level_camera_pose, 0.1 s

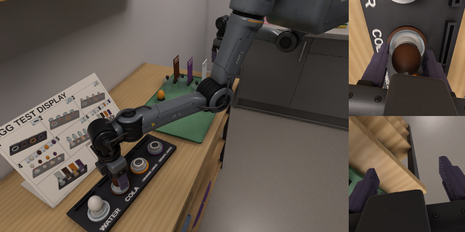R 254 588 1273, 0 100 0, 81 0 58, 94. L -212 616 438, 0 100 0, -70 0 71, 53. Base. Camera 680, -3 63 78, 100 4 0
R563647568500600500581500558094 L447654360500600500430500571053 B500500500

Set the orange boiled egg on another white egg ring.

L447651360
